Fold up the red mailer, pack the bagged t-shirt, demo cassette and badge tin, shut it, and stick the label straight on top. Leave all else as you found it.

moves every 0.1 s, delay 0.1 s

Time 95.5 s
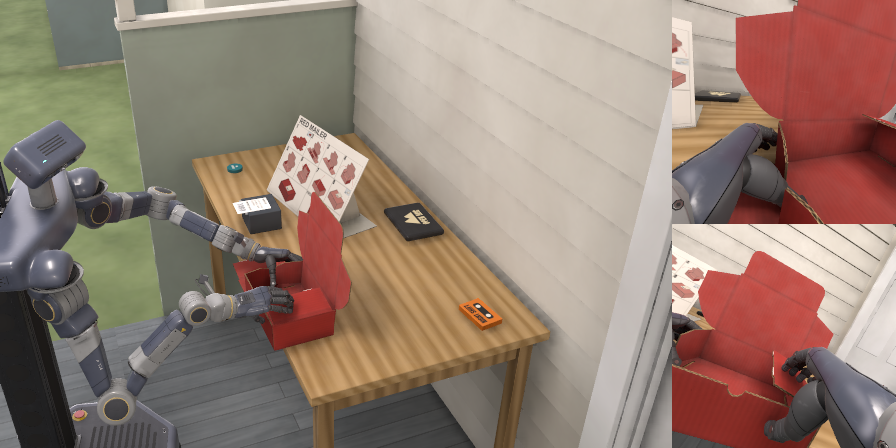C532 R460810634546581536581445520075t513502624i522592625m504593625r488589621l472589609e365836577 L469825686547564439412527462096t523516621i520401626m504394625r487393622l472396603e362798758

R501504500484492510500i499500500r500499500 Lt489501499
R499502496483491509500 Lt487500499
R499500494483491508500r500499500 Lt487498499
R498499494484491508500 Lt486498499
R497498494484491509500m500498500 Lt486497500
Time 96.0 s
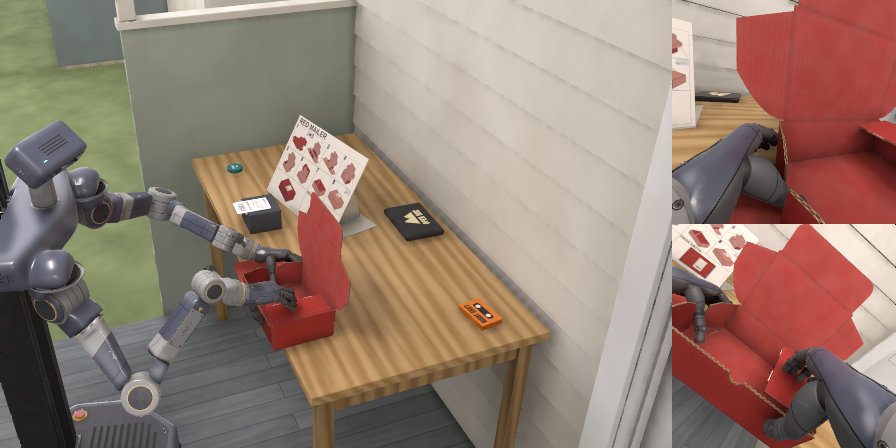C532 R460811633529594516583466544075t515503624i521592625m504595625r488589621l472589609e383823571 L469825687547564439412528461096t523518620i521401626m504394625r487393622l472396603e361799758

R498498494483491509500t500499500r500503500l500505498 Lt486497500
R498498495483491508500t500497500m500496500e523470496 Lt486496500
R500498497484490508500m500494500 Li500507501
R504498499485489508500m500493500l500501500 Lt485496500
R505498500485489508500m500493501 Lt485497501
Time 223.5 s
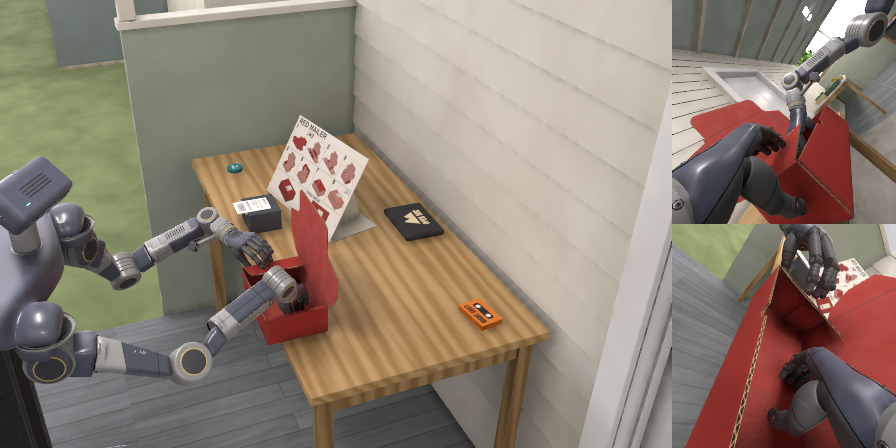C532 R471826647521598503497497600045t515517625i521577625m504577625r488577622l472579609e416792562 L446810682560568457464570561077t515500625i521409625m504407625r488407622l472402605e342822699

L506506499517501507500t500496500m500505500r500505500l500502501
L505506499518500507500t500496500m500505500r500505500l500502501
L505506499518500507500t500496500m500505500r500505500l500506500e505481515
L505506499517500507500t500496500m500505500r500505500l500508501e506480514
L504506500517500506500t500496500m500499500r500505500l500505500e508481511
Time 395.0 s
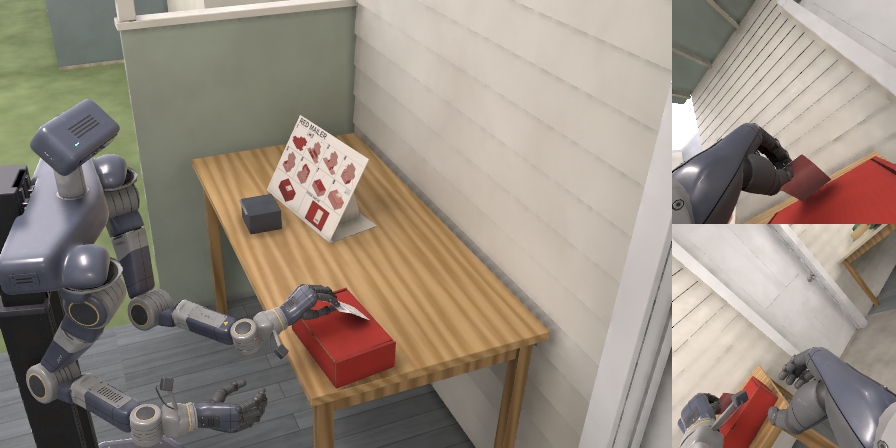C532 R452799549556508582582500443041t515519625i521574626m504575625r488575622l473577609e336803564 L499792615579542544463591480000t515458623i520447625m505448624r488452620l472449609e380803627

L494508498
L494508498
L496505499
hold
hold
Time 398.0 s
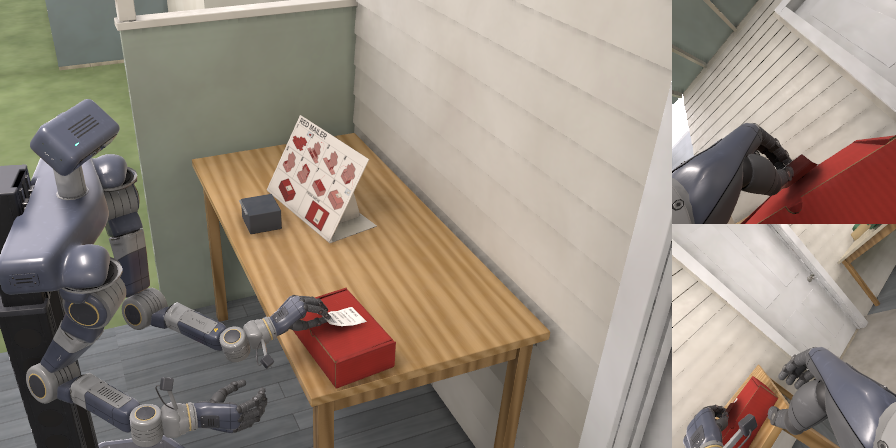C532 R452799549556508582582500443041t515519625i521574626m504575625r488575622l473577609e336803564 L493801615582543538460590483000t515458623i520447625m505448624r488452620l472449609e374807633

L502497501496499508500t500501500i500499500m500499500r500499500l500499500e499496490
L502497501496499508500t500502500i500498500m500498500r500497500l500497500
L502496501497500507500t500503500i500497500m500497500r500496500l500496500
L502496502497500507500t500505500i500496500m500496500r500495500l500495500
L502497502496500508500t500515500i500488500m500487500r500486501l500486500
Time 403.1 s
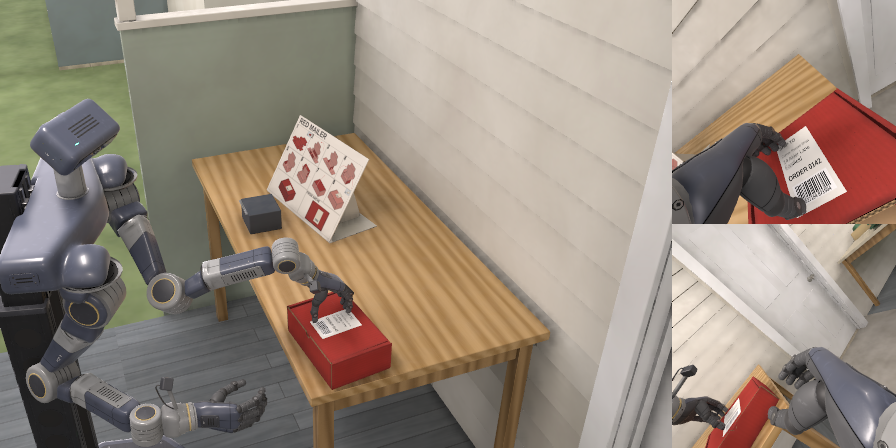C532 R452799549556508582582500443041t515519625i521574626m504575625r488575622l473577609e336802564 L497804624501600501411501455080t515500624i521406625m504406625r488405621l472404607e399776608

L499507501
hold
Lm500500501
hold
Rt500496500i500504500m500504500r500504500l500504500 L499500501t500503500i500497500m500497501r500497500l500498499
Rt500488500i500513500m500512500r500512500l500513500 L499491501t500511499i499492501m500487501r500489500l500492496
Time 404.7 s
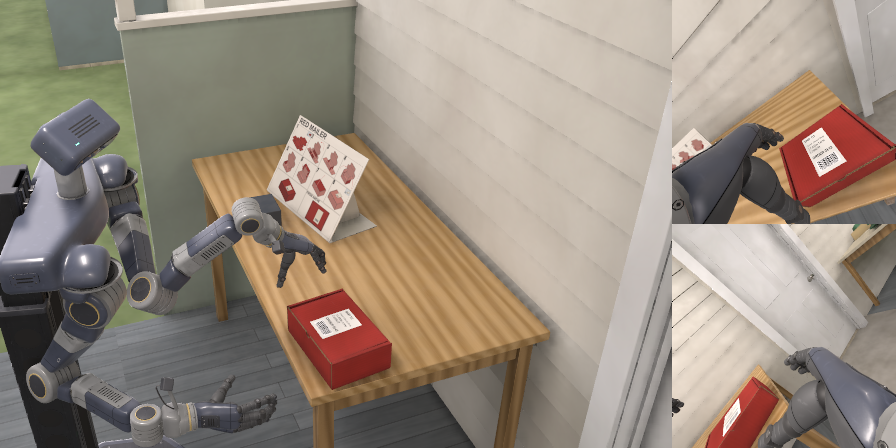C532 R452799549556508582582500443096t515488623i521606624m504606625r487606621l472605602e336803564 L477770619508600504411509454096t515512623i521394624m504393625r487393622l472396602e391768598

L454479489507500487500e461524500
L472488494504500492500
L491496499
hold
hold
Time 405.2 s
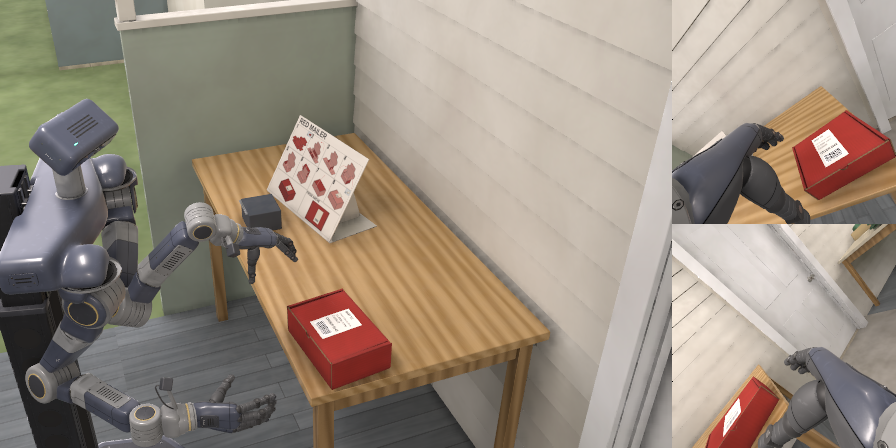C532 R452799549556508582582500443096t515488623i521606624m504606625r487607621l472605602e336803564 L462763616523597512414526456096t515512623i521394624m504393625r487393622l472396602e375777597

hold
L498500501
hold
hold
hold
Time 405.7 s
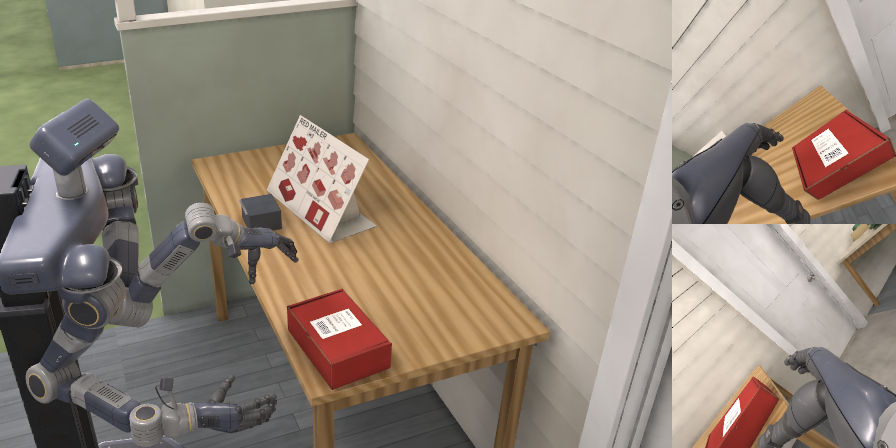C532 R452799549556508582582500443096t515488623i521606624m504606625r487607621l472605602e336803564 L462763616522597512414525456096t515512623i521394624m504393625r487393622l472396602e375777597

hold
hold
hold
hold
hold
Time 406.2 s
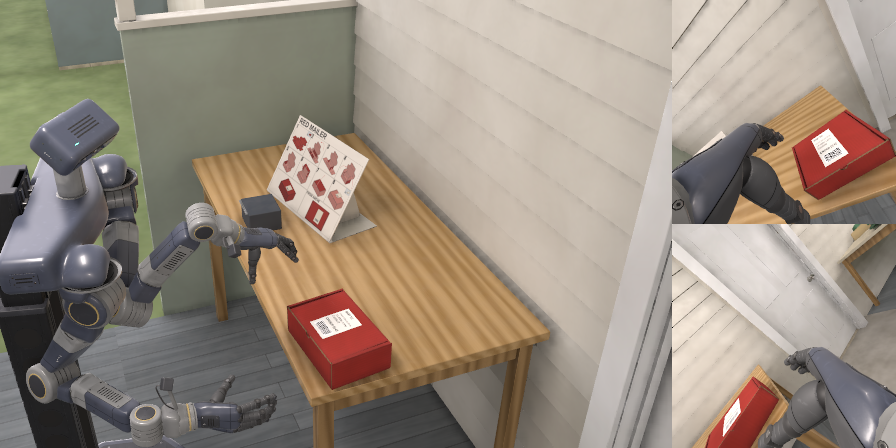C532 R452799549556508582582500443096t515488623i521606624m504606625r487607621l472605602e336803564 L462763616522597512414525456096t515512623i521394624m504393625r487393622l472396602e375777597

hold
hold
hold
hold
hold
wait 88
done
